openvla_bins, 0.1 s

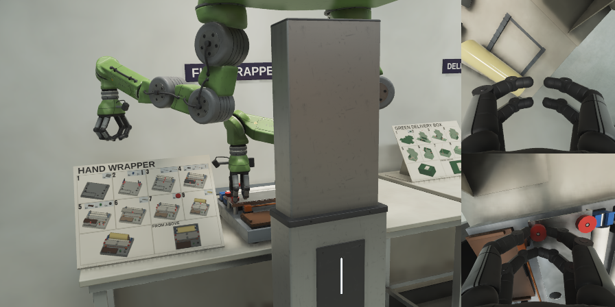R 32 150 1313, 4 99 16, -13 -15 98, 20, tips 19 -17 145, 18 19 146, -18 5 140, -18 -5 141. L -419 -45 1377, 4 99 15, -60 15 -78, 14, tips 18 15 131, 18 -15 131, -18 -15 130, -18 15 131. Base. Camera 462, -4 -99 -15

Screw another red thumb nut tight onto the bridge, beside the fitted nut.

128 129 126 129 160 132 9 128 128 128 128 128 128 128 128 128 128 128 128 128 128 128 128 128 128 28 128 128 128 128 128 128 128 128 128 128 128 128 128 128 128
